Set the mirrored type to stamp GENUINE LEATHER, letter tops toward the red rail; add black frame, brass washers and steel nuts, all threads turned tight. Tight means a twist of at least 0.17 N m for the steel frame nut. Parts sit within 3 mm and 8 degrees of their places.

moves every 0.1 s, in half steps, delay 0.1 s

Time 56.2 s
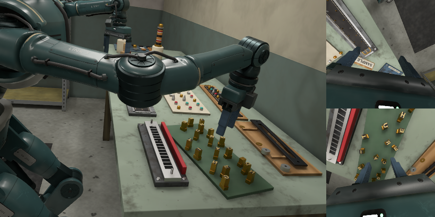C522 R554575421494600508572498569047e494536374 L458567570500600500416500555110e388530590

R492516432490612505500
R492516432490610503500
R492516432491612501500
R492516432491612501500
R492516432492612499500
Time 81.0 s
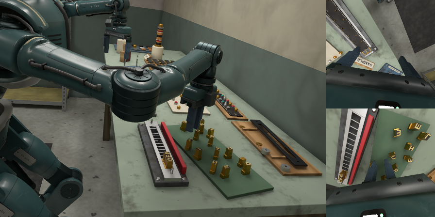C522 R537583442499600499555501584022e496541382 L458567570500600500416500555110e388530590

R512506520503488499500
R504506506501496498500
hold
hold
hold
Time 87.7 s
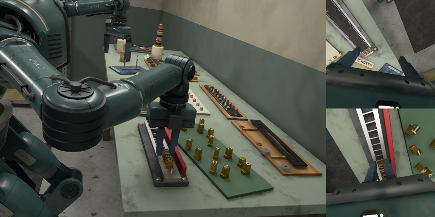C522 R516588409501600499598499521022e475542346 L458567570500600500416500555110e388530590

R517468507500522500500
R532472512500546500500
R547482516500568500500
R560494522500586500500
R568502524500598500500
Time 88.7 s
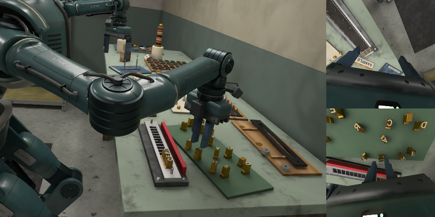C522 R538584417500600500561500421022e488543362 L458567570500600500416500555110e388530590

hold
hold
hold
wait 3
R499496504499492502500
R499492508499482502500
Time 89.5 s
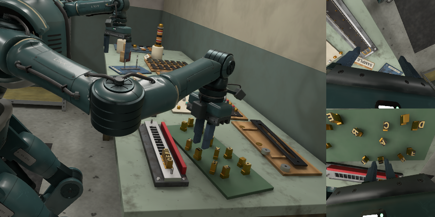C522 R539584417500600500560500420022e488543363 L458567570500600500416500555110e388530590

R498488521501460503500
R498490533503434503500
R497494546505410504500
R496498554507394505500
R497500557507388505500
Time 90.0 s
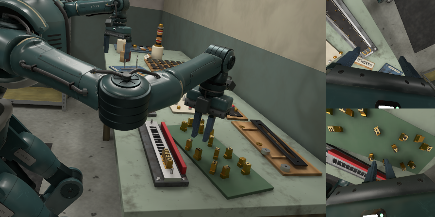C522 R538582425497600502594504465022e492542370 L458567570500600500416500555110e388530590

R496500559509384506500
R496500559511384504500
R494500558514384503500
R495500556514386503500
R497500557516386504500
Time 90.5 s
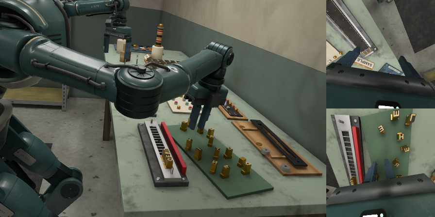C522 R537582441490599504576505565022e497541382 L458567570500600500416500555110e388530590

R496500559518386503500
R495500556519390501500
R497500552520394499500
R497502546517406500500
R497504535513430501500
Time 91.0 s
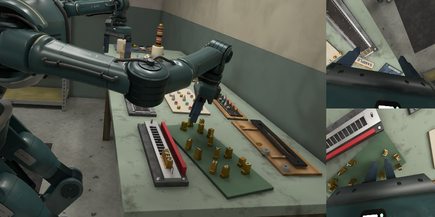C522 R536582456483598506485491598022e499540396 L458567570500600500416500555110e388530590

R498506523509454499500
R500506511504478500500
hold
R500502500
hold
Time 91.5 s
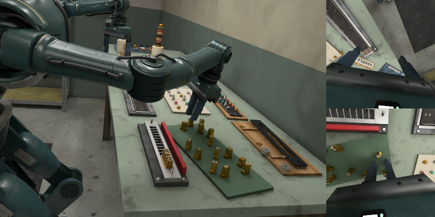C522 R535583460481598506457486589022e499540399 L458567570500600500416500555110e388530590

hold
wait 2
R501496496500506500500
R502492490498516499500
R502488479492540499500
R502490467487566499500
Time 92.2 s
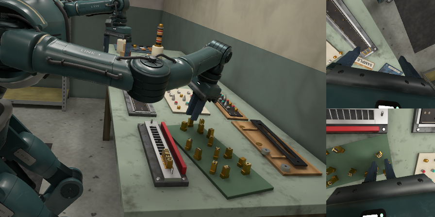C522 R536582459482598506466488593022e499539396 L458567570500600500416500555110e388530590

R503496454483588500500
R504502446481606499500
R503504443481612499500
R504504441484614498500
R504502441484616498500
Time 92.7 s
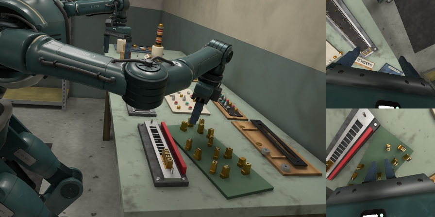C522 R537581445488599504551503586022e497540383 L458567570500600500416500555110e388530590

R505502444486616497500
R505502444488614497500
R503504443489614496500
R504504441489616496500
R505504444491614494500
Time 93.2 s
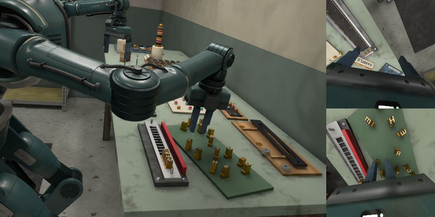C522 R538582430495600502600505496022e493541371 L458567570500600500416500555110e388530590

R503502448493606495500
R503504454495596496500
R503506465497570497500
R501506477499546497500
R500506489499522497500
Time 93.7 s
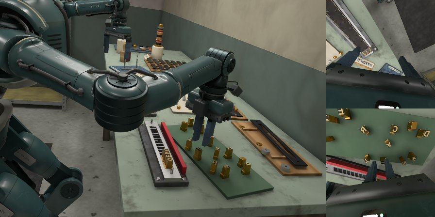C522 R539583418499600500564500423022e488542363 L458567570500600500416500555110e388530590

hold
R500502500500500500500
hold
hold
hold
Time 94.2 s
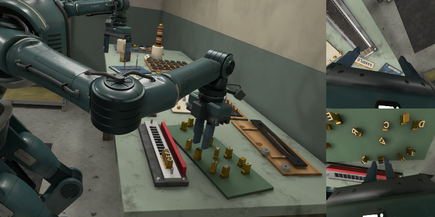C522 R539584417500600500559500419022e488542362 L458567570500600500416500555110e388530590

hold
R501502503
R501504503
R499510502
R499518502
R500524500
R500526500
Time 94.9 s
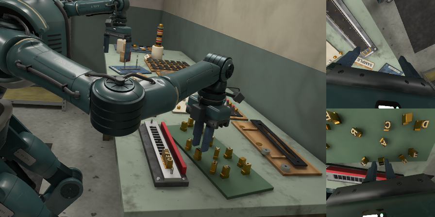C522 R539588417500600500559500420022e488544363 L458567570500600500416500555110e388530590

R500520500
R500514500
hold
hold
R500500500500500500486
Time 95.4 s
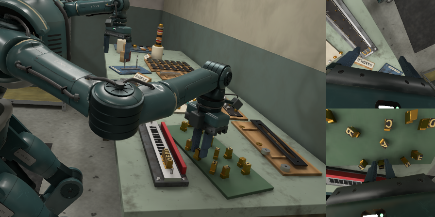C522 R539591417500600500559500420022e488545363 L458567570500600500416500555110e388530590

hold
hold
hold
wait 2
R500490500
R500478500
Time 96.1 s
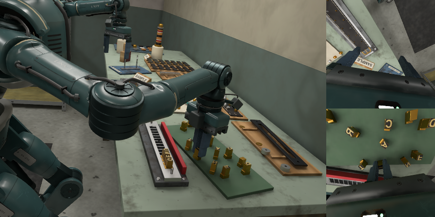C522 R539590417500600500559500420013e488545363 L458567570500600500416500555110e388530590

R494460500500492500500
R486452497500480500500
R471456493500460500500
R454468491499436502500
R439484487499414502500
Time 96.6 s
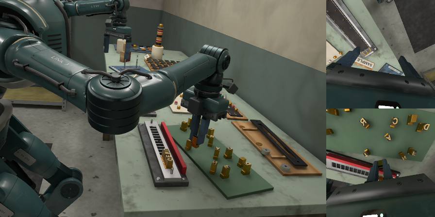C522 R533580416500600500580499441013e486541359 L458567570500600500416500555110e388530590

R429496485502404501500
R429502485502404501500
R441502487501416503500
R458506492499440502500
R474506496499464502500
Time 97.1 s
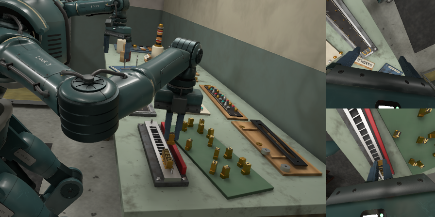C522 R516580413500600500599500514013e479540349 L458567570500600500416500555110e388530590

R488504497500482500500
R496504499
R500502500
hold
hold
hold
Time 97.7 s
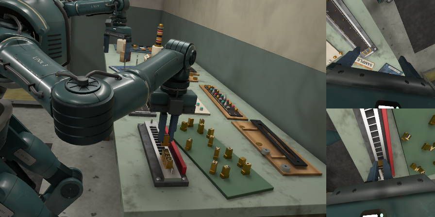C522 R515581412500600500598500521013e478541348 L458567570500600500416500555110e388530590

hold
R500504500
R499510502
R500518500
R500522500
R500522500
R499518502
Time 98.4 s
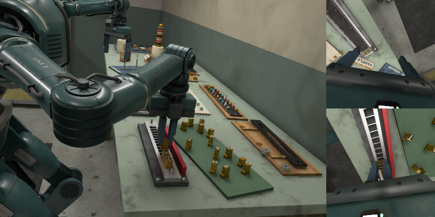C522 R515585412500600500598500521013e477542348 L458567570500600500416500555110e388530590

R498514499
R499512497
R501510498
R500508500
hold
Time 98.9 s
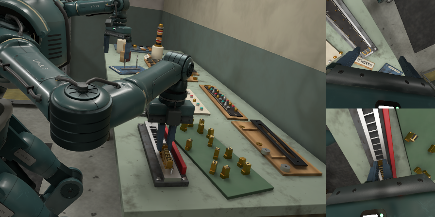C522 R515588412500600500598500521013e477543348 L458567570500600500416500555110e388530590

hold
R500500500
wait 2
R500504500
R500506500500500500510
R500504500500500500509
hold
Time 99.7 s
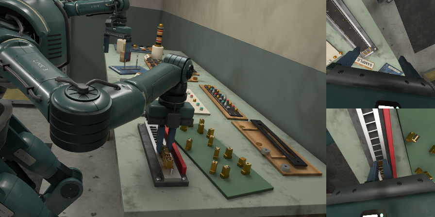C522 R515590412501600500598500521019e477544348 L458567570500600500416500555110e388530590

hold
hold
R500492500
R503482499500498500500
R515470495500488500500
R534466490500472500500
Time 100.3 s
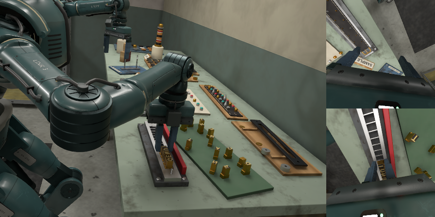C522 R515587412500600500597500523022e477542348 L458567570500600500416500555110e388530590

R566474481500446500500
R593488472499424502500
R604498466500412500500
R601504467500414500500
R579508473500434500500
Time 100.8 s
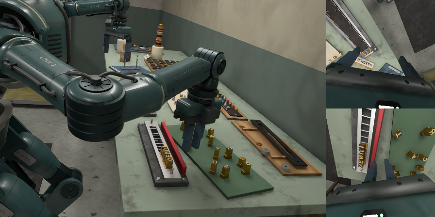C522 R536582406500600500567500574022e484540355 L458567570500600500416500555110e388530590

R550508483501456498500
R524506492499478497500
R508504497
hold
R500502500
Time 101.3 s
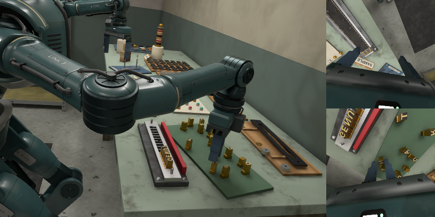C522 R546584403500600500544500590022e486540358 L458567570500600500416500555110e388530590

hold
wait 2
R500502500
R500504500
R500512500
R499518502
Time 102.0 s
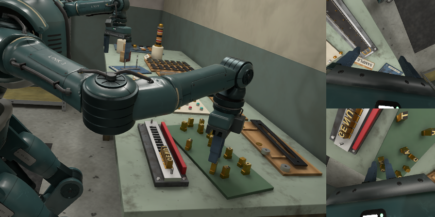C522 R546585403500600500544500590022e486541358 L458567570500600500416500555110e388530590

R499522502
R500524500
R500520500
R500514500
hold
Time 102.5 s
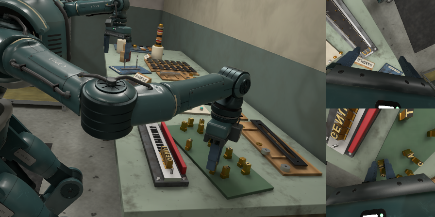C522 R546591403500600500544500590022e485543358 L458567570500600500416500555110e388530590

hold
R500500500500500500486
hold
hold
hold
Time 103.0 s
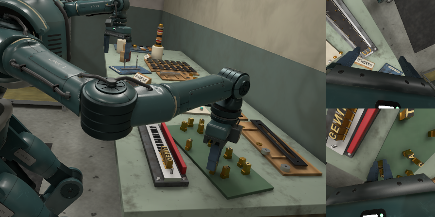C522 R546591403500600500545500590014e485543358 L458567570500600500416500555110e388530590

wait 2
R500490500
R500480500
R495464502500506500500
R484456507500514500500
R461458517500530500500
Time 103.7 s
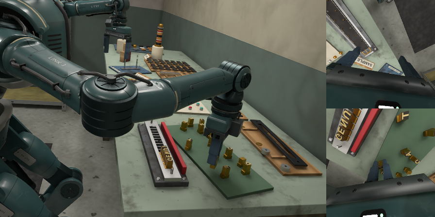C522 R544584403500600500549500587013e485541358 L458567570500600500416500555110e388530590

R438466525500548500500
R417480536500568500500e481494473
R401494543502582501500
R405502540502578501500
R418504534501568503500
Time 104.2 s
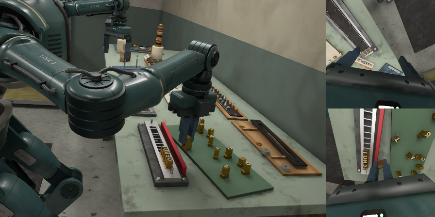C522 R523580413501600500590499545013e481540351 L458567570500600500416500555110e388530590

R444506523499548502500
R466506515499528502500
R484506507500512500500
R495504502500504500500
hold
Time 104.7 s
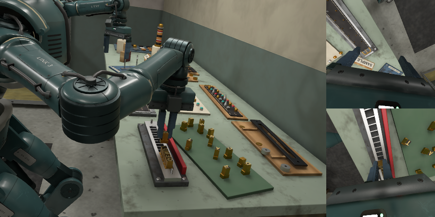C522 R514581416500600499598500521013e480541351 L458567570500600500416500555110e388530590

hold
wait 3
R501504503
R501510503
R499518502
R498522499
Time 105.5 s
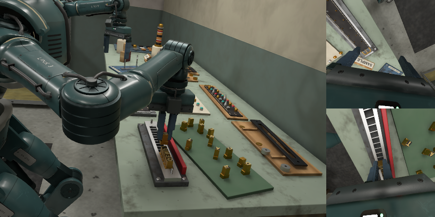C522 R514583416500600500598500521013e480542351 L458567570500600500416500555110e388530590

R500522500
R500518500
R500514500
R499512497
R501510498
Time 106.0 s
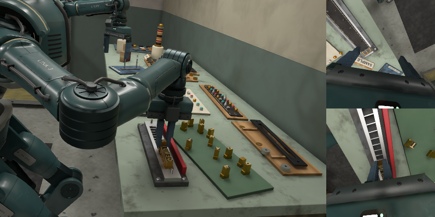C522 R514588416500600499598500521013e479544350 L458567570500600500416500555110e388530590

R500508500
hold
hold
hold
R500502500
R500506500500500500510
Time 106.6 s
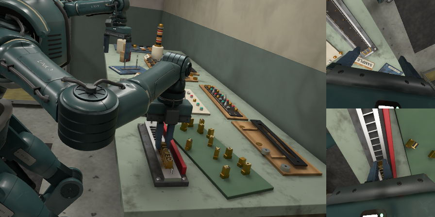C522 R514589416500600499598500521013e479544350 L458567570500600500416500555110e388530590

R500506500500500500509
hold
R500500500
R500498500
R500492500
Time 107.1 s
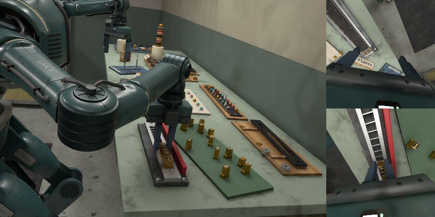C522 R514590416500600499598500521022e479544350 L458567570500600500416500555110e388530590

R501482503
R506472513500498500500
R512466529500496500500
R526472555500494500500
R538480579500494500500
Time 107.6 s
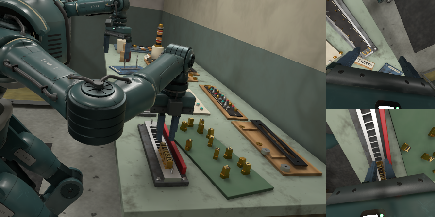C522 R517583423500600500597500524022e484543356 L458567570500600500416500555110e388530590

R547494600500492500500
R552500613500490500500
R554504620500488500500
R553504616501488498500
R550504608501490498500
